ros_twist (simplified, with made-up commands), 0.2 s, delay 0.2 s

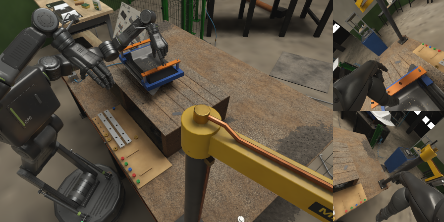R 432 71 638, -1 0 -100, 100 0 -1, 96, tips 15 -12 123, 21 106 124, 4 106 125, -13 107 122, -28 104 102. L 469 534 434, 1 -1 -100, -75 66 -2, 57, tips 15 1 124, 15 -98 125, 6 -44 74, -10 -40 66, -22 -39 60. Base. Camera 885 -399 1090, -27 63 -73, 94 33 -5

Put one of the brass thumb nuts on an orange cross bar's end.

right_twist: {linear: {x: -0.003, y: 0.000, z: 0.001}, angular: {x: 0.00, y: 0.00, z: 0.00}}
right_gripper: {position: 0.096}
right_thumb: {thumb_x: 0.000, thumb_y: 0.000, thumb_z: 0.000}
right_index: {index_x: 0.000, index_y: 0.000, index_z: 0.000}
right_middle: {middle_x: 0.000, middle_y: 0.000, middle_z: 0.000}
right_ring: {ring_x: 0.000, ring_y: 0.000, ring_z: 0.000}
right_little: {little_x: 0.000, little_y: 0.000, little_z: 0.000}
left_twist: {linear: {x: -0.149, y: -0.171, z: -0.075}, angular: {x: 0.00, y: 0.02, z: -0.42}}
left_gripper: {position: 0.027}
left_thumb: {thumb_x: 0.000, thumb_y: -0.042, thumb_z: 0.000}
left_index: {index_x: 0.001, index_y: 0.042, index_z: 0.000}
left_middle: {middle_x: 0.000, middle_y: 0.000, middle_z: 0.000}
left_ring: {ring_x: 0.000, ring_y: 0.000, ring_z: 0.000}
left_little: {little_x: 0.000, little_y: 0.000, little_z: 0.000}
cmd_vel: {linear: {x: 0.000, y: 0.000}, angular: {z: 0.00}}
